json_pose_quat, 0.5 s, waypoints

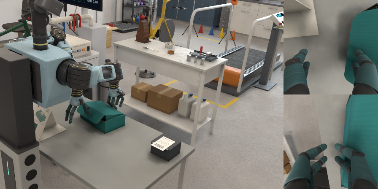R 576 12 79, 17 -2 -99, -98 9 -17, 18, tips 18 -17 131, 19 17 131, -19 18 132, -19 -17 131. L 290 36 99, 5 0 -100, 99 -10 5, 112, tips 19 65 131, 19 -65 131, -19 -65 131, -19 65 131. Base. Camera -728 -1196 968, 72 56 -41, 64 -77 7
{"right": {"position": [0.576, 0.012, 0.079], "rotation": [0.057, -0.672, 0.736, -0.064], "gripper": 0.018, "thumb": [0.018, -0.017, 0.131], "index": [0.019, 0.017, 0.131], "middle": [-0.019, 0.018, 0.132], "ring": [-0.019, -0.017, 0.131]}, "left": {"position": [0.290, 0.036, 0.099], "rotation": [0.016, 0.740, 0.672, 0.016], "gripper": 0.112, "thumb": [0.019, 0.065, 0.131], "index": [0.019, -0.065, 0.131], "middle": [-0.019, -0.065, 0.131], "ring": [-0.019, 0.065, 0.131]}, "base": [0.000, 0.000, 0.000]}

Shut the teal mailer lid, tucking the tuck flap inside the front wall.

{"right": {"position": [0.575, 0.012, 0.079], "rotation": [0.056, -0.671, 0.736, -0.065], "index": [0.019, 0.016, 0.131], "middle": [-0.019, 0.018, 0.131], "ring": [-0.019, -0.017, 0.132]}, "left": {"position": [0.268, 0.038, 0.059], "rotation": [0.012, 0.740, 0.672, 0.010], "thumb": [0.019, 0.067, 0.131], "index": [0.019, -0.066, 0.131], "middle": [-0.019, -0.066, 0.131], "ring": [-0.019, 0.066, 0.131]}}
